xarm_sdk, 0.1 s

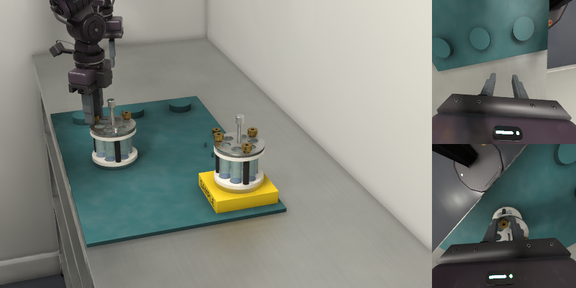R 368 16 119, 0 -1 -100, 64 77 -1, 28. L 449 332 132, 0 0 -100, -96 29 0, 35. Base. Camera 173 -1420 748, 29 85 -44, 95 -32 0
right.set_servo_cartesian([368.3, 16.3, 119.0, -179.7, 0.2, 140.0])
right.set_gripper_position(213)
left.set_servo_cartesian([449.0, 332.4, 131.6, 179.9, -0.2, -107.0])
left.set_gripper_position(273)
base.move(0.0, 0.0, 0.0)

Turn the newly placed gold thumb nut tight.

right.set_servo_cartesian([368.2, 15.7, 118.0, -179.6, 0.2, 139.9])
right.set_gripper_position(0)
left.set_servo_cartesian([449.1, 332.1, 131.6, 179.9, -0.2, -107.0])
base.move(0.0, 0.1, 0.0)
